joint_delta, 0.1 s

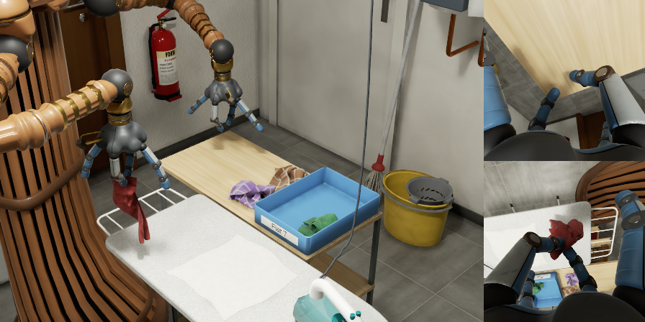R joints 69 86 -98 147 83 -90 -20, 397 -247 1137, -4 -1 -100, -15 99 0, 0, tips 0 -12 175, 116 0 177, 0 8 172, -116 0 177. L joints 92 77 -116 132 63 -81 127, 417 411 979, 0 0 -100, -15 -99 0, 34, tips 0 27 179, 146 0 157, 0 -27 179, -146 0 158. Torso joints 490. Base. Camera 1269 -1575 2124, -32 80 -52, 93 36 -2

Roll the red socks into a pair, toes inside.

R510495477501478506448499t500516490i500500500m500480486r500500500 L500500500500500500500501i500500500m500500500r500500500 B500500500
